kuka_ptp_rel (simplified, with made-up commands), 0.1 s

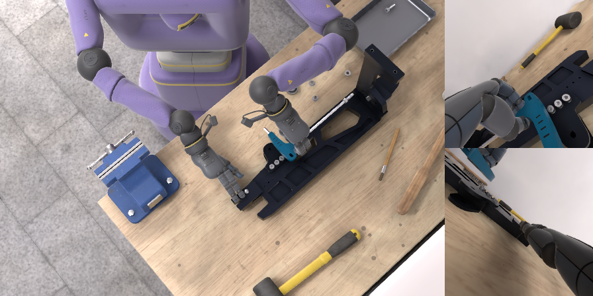R joints 94 -8 -93 56 -138 35 -127, 671 168 -6, 31 24 -92, 74 54 40, 23, tips 51 88 63, 26 127 88, 7 127 88. L joints 94 48 -68 100 45 -112 82, 595 356 83, -2 10 -99, -66 -75 -6, 11, tips 17 -26 105, 26 -52 107, 7 -52 107. Torso joints 240. Camera 1175 323 1672, -33 -9 -94, -4 100 -8

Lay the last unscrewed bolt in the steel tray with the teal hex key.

R: PTP_REL {A1 0.38, A2 1.14, A3 0.81, A4 2.47, A5 -0.80, A6 1.47, A7 0.61}
R: GRIP(13.4)
L: PTP_REL {A1 1.89, A2 0.21, A3 -2.54, A4 3.14, A5 1.65, A6 -1.16, A7 3.50}
L: GRIP(0.0)
